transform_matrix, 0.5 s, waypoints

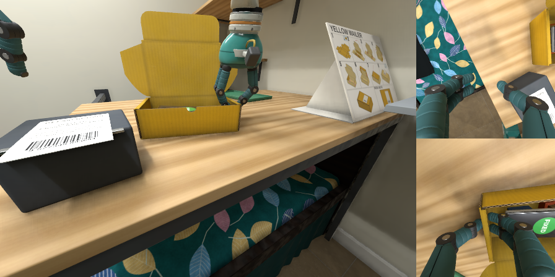R 562 -64 899, 20 3 -98, -14 99 0, 6, tips 0 -12 145, 12 11 147, -12 12 147. L 437 321 984, 18 0 -98, 1 -100 0, 39, tips 0 29 145, 12 -28 146, -12 -28 146. Base. Head 0 25. Camera 192 0 977, 91 0 -42, 0 -100 0
right matrix: -0.969 -0.138 0.205 0.562 -0.135 0.990 0.028 -0.064 -0.207 0.000 -0.978 0.899; gripper: 0.006; thumb: 0.000 -0.012 0.145; index: 0.012 0.011 0.147; middle: -0.012 0.012 0.147
left matrix: 0.983 0.008 0.183 0.437 0.009 -1.000 -0.003 0.321 0.183 0.004 -0.983 0.984; gripper: 0.039; thumb: 0.000 0.029 0.145; index: 0.012 -0.028 0.146; middle: -0.012 -0.028 0.146
base: 0.000 0.000 0.000
head: 0.001 0.437

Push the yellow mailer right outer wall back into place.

right matrix: -0.979 -0.036 0.202 0.512 -0.034 0.999 0.010 -0.105 -0.202 0.002 -0.979 0.900; gripper: 0.000; thumb: 0.000 0.018 0.127; index: 0.012 -0.014 0.134; middle: -0.012 -0.012 0.134
left matrix: 0.983 0.008 0.183 0.437 0.009 -1.000 -0.002 0.321 0.183 0.003 -0.983 0.984; gripper: 0.040
